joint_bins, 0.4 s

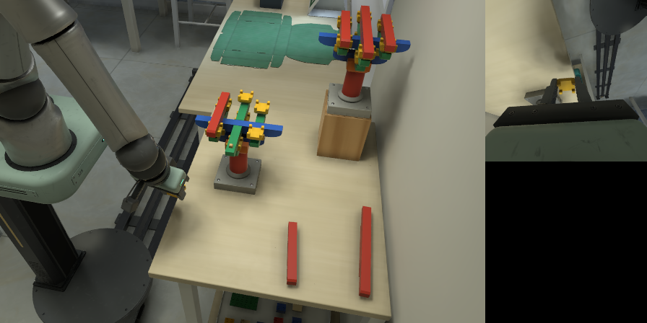R joints 36 27 19 137 34 25 -130, 382 -31 824, 8 37 -93, -98 19 0, 34. Torso joints 485. Base. Camera 658 -592 1524, -14 70 -70, 98 20 1

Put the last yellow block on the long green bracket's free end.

129 99 116 103 99 186 144 1 128 128 128 128
